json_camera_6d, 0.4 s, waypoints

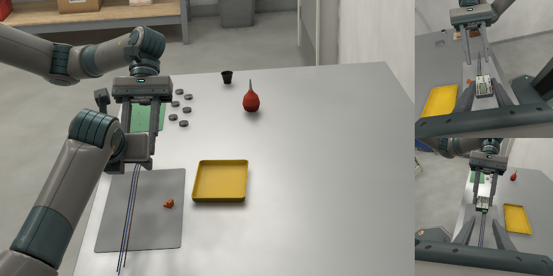R -149 52 1315, 13 23 96, 99 -1 -14, 50. L -150 23 1401, -4 93 -37, -99 1 13, 47. Camera 767, -7 -88 -47
{"right": {"position": [-0.149, 0.052, 1.315], "rotation": [0.018, -0.973, 0.229, 0.991, -0.013, -0.135], "gripper": 0.050}, "left": {"position": [-0.150, 0.023, 1.401], "rotation": [-0.123, -0.368, -0.922, -0.992, 0.008, 0.129], "gripper": 0.047}}

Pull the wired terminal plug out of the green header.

{"right": {"position": [-0.148, 0.053, 1.326], "rotation": [0.018, -0.973, 0.229, 0.991, -0.013, -0.135], "gripper": 0.034}, "left": {"position": [-0.150, 0.023, 1.401], "rotation": [-0.123, -0.370, -0.921, -0.992, 0.008, 0.129], "gripper": 0.037}}
